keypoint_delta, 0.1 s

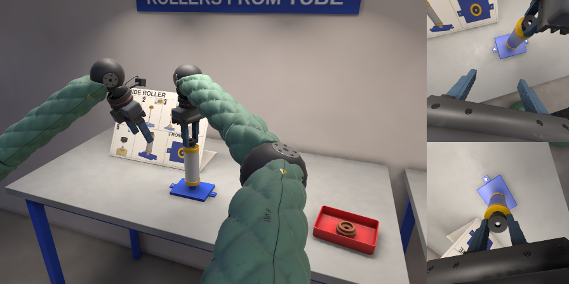R -78 440 957, -1 100 1, -65 0 -76, 33. L -222 389 901, 29 93 24, 65 0 -76, 78. Base. Camera 633, 0 42 91, 100 1 0

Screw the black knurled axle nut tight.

R500500500508500512494500485 L500500500 B500500500
